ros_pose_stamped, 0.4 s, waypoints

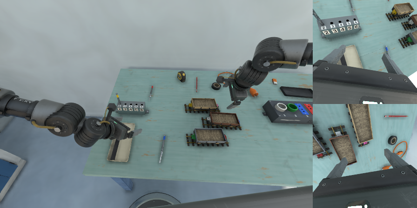R 551 -416 993, 33 -11 -94, 93 -12 34, 110. L 466 79 946, 52 -48 -71, -65 -76 4, 109. Base. Head -6 50. Camera 127 -9 1485, 64 -7 -76, -11 -99 0
right_pose: {position: {x: 0.5506, y: -0.4156, z: 0.9932}, orientation: {x: 0.743, y: 0.646, z: 0.088, w: 0.152}}
right_gripper: {position: 0.1100}
left_pose: {position: {x: 0.4658, y: 0.0794, z: 0.9465}, orientation: {x: 0.869, y: -0.316, z: 0.351, w: 0.149}}
left_gripper: {position: 0.1095}
base: {forward: 0.0000, left: 0.0000, turn_left: 0.000}
head: {pan: -0.109, tilt: 0.870}

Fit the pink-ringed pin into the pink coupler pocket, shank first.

finished: true
